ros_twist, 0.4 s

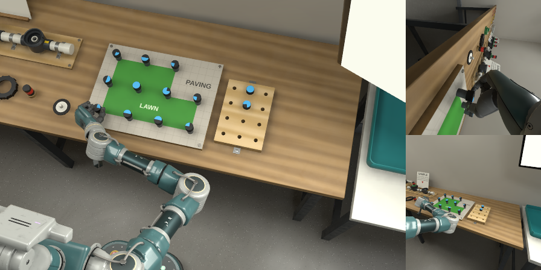R 570 158 61, 82 -4 -56, 6 100 0, 15, tips 15 26 124, 15 67 125, 7 45 63, -10 43 56, -22 42 51. Base. Camera 85 -434 1489, 31 14 -94, 24 -97 -6

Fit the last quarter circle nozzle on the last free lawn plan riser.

twist: {linear: {x: 0.000, y: -0.001, z: 0.039}, angular: {x: 0.00, y: 0.00, z: 0.00}}
gripper: {position: 0.023}
thumb: {thumb_x: 0.000, thumb_y: -0.018, thumb_z: 0.001}
index: {index_x: 0.000, index_y: 0.018, index_z: 0.001}
middle: {middle_x: 0.000, middle_y: -0.006, middle_z: 0.016}
ring: {ring_x: 0.000, ring_y: -0.003, ring_z: 0.010}
little: {little_x: -0.001, little_y: -0.001, little_z: 0.007}
cmd_vel: {linear: {x: 0.000, y: 0.000}, angular: {z: 0.000}}
